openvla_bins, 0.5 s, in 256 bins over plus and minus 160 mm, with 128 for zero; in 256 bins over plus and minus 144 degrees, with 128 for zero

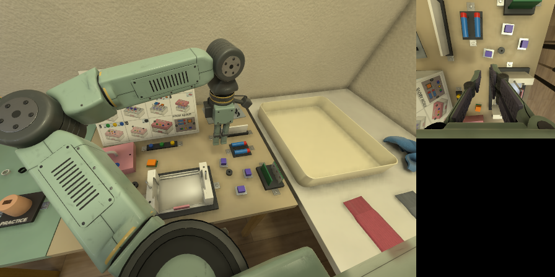R 35 -6 530, 0 67 74, 18 73 -66, 19. Base. Camera 545, 0 -66 -75

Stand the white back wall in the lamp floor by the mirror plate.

162 91 195 128 128 128 55 128 128 128
